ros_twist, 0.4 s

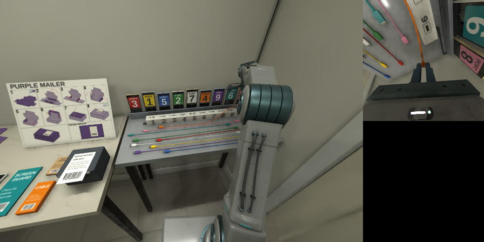R 613 -262 102, 15 -38 -91, 96 -17 23, 11. Head -2 38. Camera 10 147 464, 79 -3 -61, -3 -100 0

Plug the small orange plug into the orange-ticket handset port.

twist: {linear: {x: -0.017, y: 0.095, z: 0.080}, angular: {x: 0.46, y: -0.34, z: -0.42}}
gripper: {position: 0.000}
head: {pan: 0.00, tilt: 0.00}
